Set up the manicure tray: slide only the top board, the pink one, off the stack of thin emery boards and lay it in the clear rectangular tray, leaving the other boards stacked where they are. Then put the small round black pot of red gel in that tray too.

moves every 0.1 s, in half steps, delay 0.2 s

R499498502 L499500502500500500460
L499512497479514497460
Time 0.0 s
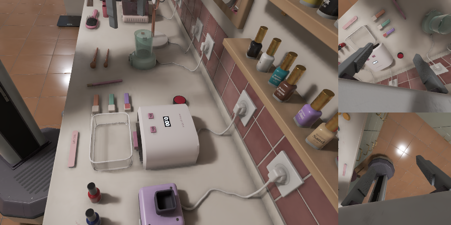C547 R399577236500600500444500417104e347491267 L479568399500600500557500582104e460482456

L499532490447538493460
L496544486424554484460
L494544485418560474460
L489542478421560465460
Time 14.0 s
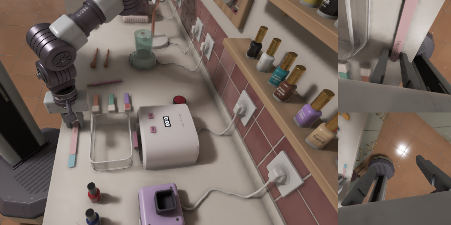C547 R399577236500600500444500417104e347491267 L439646360500600500402500481029e477546396

hold
hold
L499500502498500499494
hold
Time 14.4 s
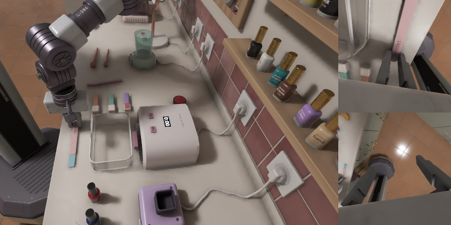C547 R399577236500600500444500417104e347491267 L439646359500600500402500481018e476546396

hold
hold
L500496504
L500492504
L497492514
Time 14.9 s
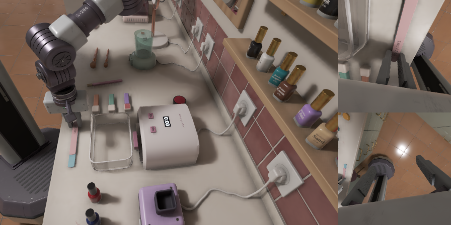C547 R399577236500600500444500417104e347491267 L439646360500600500402500481017e476546396

L494496527
L491498548
L489496565
L484484581
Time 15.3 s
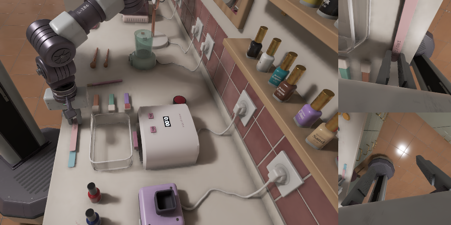C547 R399577236500600500444500417104e347491267 L438645364500600499402500481017e478545399

L485468583
L491440557
L504418521502498501500e505408507
L532420484504496500500e500392504
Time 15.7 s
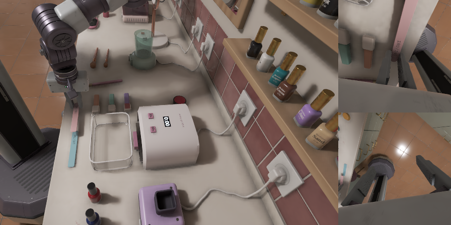C547 R399577237500600500444500417104e347491267 L435638379500600499402500480017e481541407

L555436460504494500500e503414520
L573460447502492501500e504452530
L584476444500490500500e503474523
L588486446500490500500e499488506
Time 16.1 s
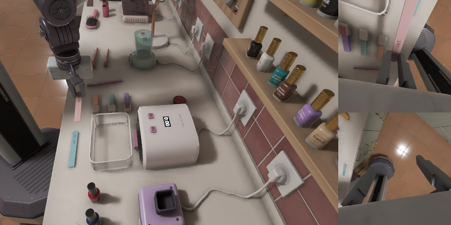C547 R399577236500600500444500417104e347491267 L445625373500600501403500477017e481524410

L586486445500490500500e498488496
L577488449500492500500e497494489
L568492458501492498500
L553492468501492498500
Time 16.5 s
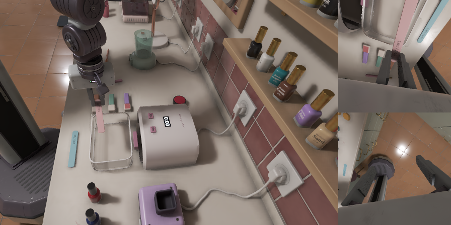C547 R399577236500600500444500417104e347491267 L463623362498600502405499470017e481522410

L539494476501492498500
L521496487500494500500
hold
hold
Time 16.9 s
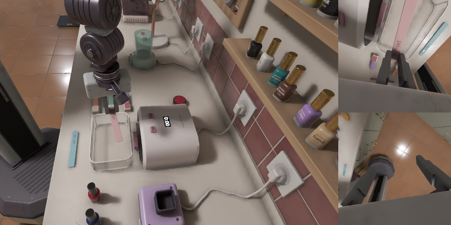C547 R399577236500600500444500417104e347491267 L472622356499600503406500465017e480522407

hold
L500516504
L501534503
L499554502
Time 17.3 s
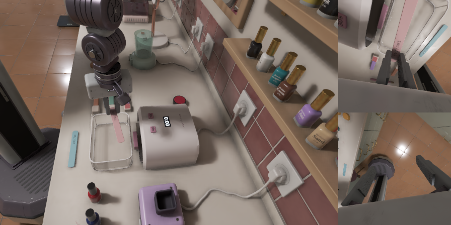C547 R399577236500600500444500417104e347491267 L472623356499600503406500465017e480522407

L499562502
L500566504498500499500
L500562504
L499552502
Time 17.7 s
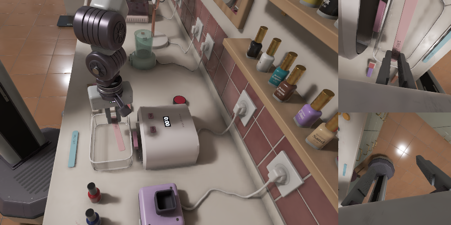C547 R399577236500600500444500417104e347491267 L472635356498600503406500465017e480531405

L498540503
L499526502
L499516502
hold
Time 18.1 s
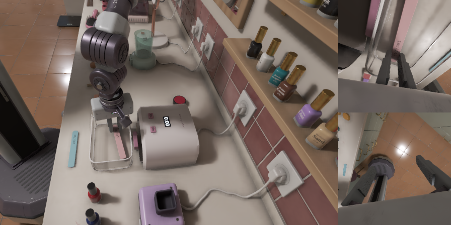C547 R399577236500600500444500417104e347491267 L472644356499600502406500465017e480538404

L498500503500500500510
L498498503500500500507
hold
hold
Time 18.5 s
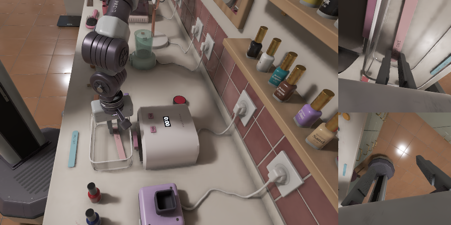C547 R399577236500600500444500417104e347491267 L471645356499600502406500465024e480539403

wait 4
L501478503
L501456503e501468503
L500432504e502448508
L501418510500504500500
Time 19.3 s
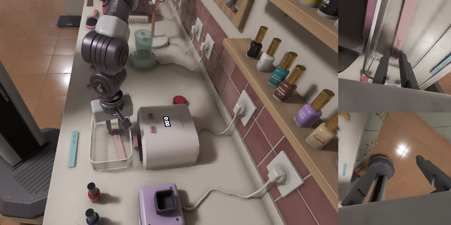C547 R399577236500600500444500417104e347491267 L472642356499600502406500465024e480535404

L514406520500518500500
L529404535500536500500
L545416551500550500500
L560432561499556502540
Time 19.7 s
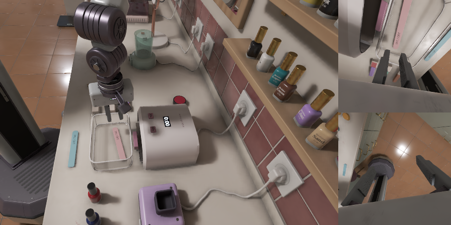C547 R399577236500600500444500417104e347491267 L474625358500600502404500473024e481522411

L575458567499558502540
L586482567499558502540
L592498566500560500539
L593504564500560500500
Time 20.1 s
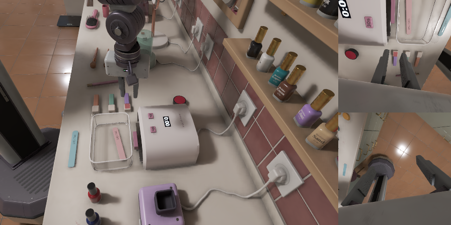C547 R399577236500600500444500417104e347491267 L487613371500600501401500513034e481514425

L593506564498558499500e504514530
L594508565498558499500e505522528
L588518564498558499500e507530513
L585530557499554497500e507534495
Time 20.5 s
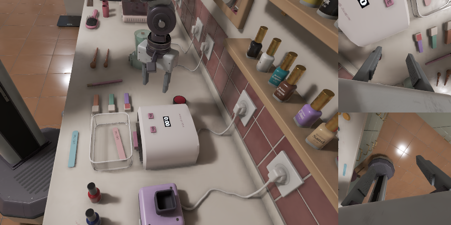C547 R399577236500600500444500417104e347491267 L507614384499600500415499552069e482516433

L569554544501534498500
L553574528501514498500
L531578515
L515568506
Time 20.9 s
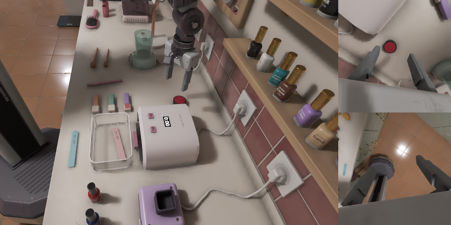C547 R399577237500600500444500417104e347491267 L523623395499600500434499575069e483525432

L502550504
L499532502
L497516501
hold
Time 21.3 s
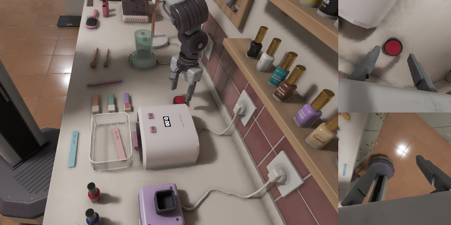C547 R399577236500600500444500417104e347491267 L526636396500600500435499576069e484532429

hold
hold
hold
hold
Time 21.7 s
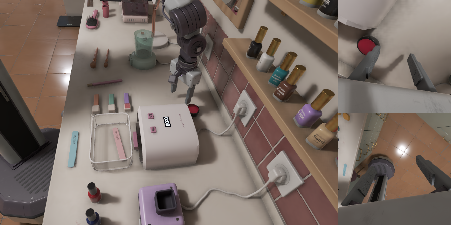C547 R399577236500600500444500417104e347491267 L526637396500600500435500576069e484533429

L497498501
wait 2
L497498498491486504500
L496498495483472509500
L499496493475456511500
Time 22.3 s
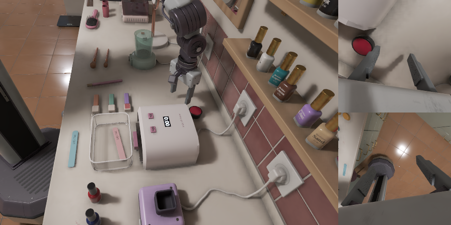C547 R399577236500600500444500417104e347491267 L526637395499600498432501574069e484533430

L506494485469446515500
L518490480465440517500
L527490476465440517500
L536490472468444516500
